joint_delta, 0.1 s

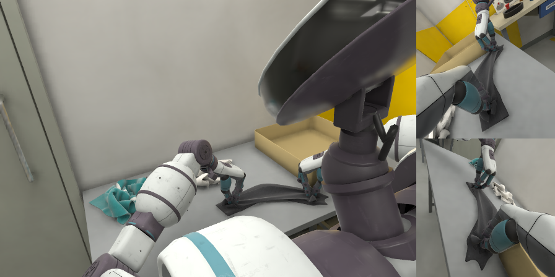R joints 59 80 -44 113 86 -45 -14, 620 -396 27, 0 1 -100, 76 65 0, 0, tips 22 49 154, 31 65 156, 5 61 153. L joints 82 16 -54 89 69 -75 -28, 722 -132 31, 0 0 -100, -11 99 0, 0, tips 20 -49 154, 30 -63 155, 7 -63 154. Torso joints 405. Base. Camera -63 264 704, 83 -34 -44, -42 -91 -8

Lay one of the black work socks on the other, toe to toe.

R497500498500498503500500t504535483i497473488m502492495 L497501499500499502498500t506461483i498525488m500508496 B500500500
